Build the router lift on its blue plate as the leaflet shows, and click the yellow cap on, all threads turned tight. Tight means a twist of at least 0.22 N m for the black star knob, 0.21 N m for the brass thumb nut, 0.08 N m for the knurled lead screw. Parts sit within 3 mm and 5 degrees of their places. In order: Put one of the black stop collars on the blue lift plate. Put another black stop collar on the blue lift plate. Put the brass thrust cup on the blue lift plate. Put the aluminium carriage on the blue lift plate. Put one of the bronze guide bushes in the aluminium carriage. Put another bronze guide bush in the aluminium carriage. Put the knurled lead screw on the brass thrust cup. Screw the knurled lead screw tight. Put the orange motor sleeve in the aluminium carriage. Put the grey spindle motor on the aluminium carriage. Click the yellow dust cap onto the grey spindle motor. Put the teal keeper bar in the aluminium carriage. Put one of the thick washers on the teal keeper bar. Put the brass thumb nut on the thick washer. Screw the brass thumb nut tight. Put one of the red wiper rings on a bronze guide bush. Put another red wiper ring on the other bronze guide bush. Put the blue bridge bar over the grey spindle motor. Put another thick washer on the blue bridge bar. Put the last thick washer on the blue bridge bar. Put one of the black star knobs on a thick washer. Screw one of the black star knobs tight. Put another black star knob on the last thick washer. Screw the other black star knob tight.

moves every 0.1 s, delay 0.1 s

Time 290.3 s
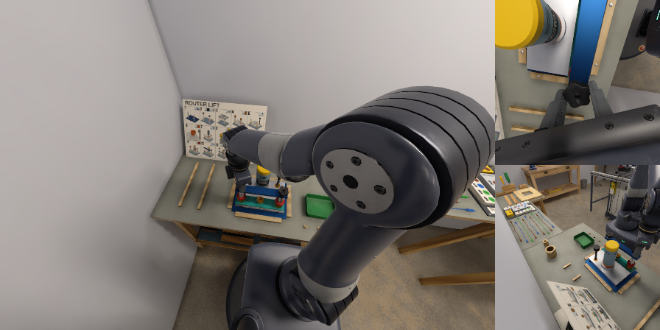C552 R495634335501600500511499401035e531525278 E509552

R501500500501554500500
R501500500501554500500
R501500500501551500500
R501500500501532500500
hold
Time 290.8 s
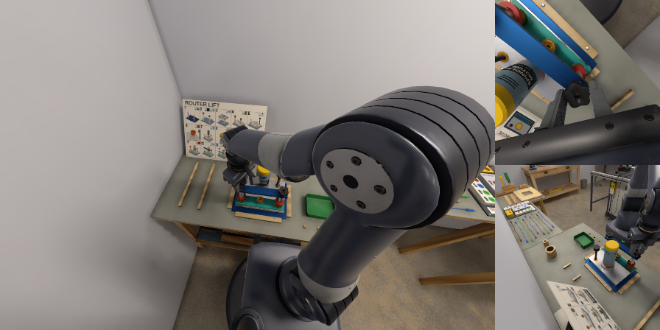C552 R495634335501600499430500429035e531525278 E509552

hold
hold
R501500500501500500512
hold
hold
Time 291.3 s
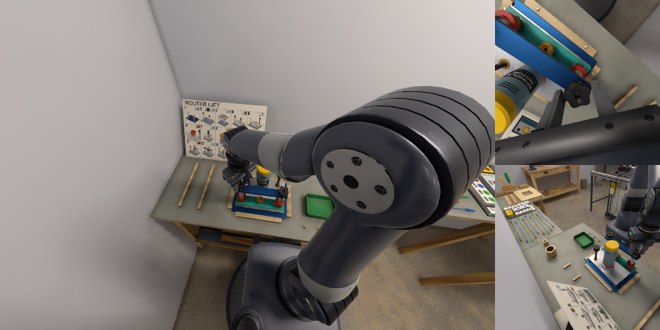C552 R495634335501600500429501430047e531525278 E509552

hold
R501499499500487500500
R501500499500464500500
R501500500500448500500
R501500500500444500500
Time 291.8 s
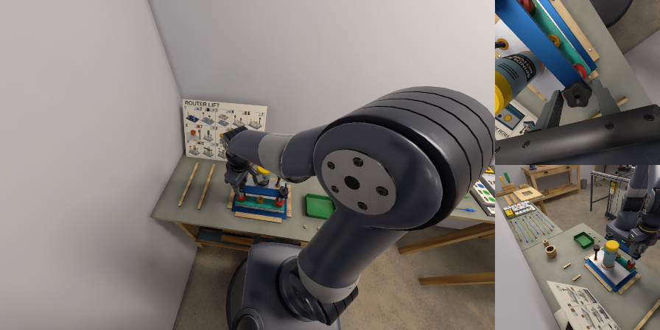C552 R495634335501600500468500405047e531525278 E509552

R501500500500443500500
R501500500500443500500
R501499500500443500500
R501499499500443500500
R501499499500443500500
